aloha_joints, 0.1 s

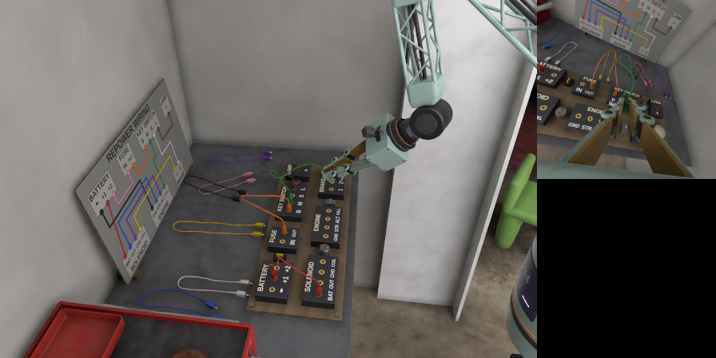R joints 44 57 145 -23 -66 -34, 584 -367 195, 71 -19 -68, 2 -96 28, 14. Torso joints 332. Base. Camera 528 738 1027, 17 -77 -61, -98 -18 -6
[0.767, 0.988, 2.527, -0.398, -1.159, -0.590, 0.08, 0.332, 0.000, 0.000, 0.000]

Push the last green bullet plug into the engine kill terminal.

[0.827, 1.114, 2.536, -0.482, -1.397, -0.556, 0.00, 0.332, 0.000, 0.000, 0.000]
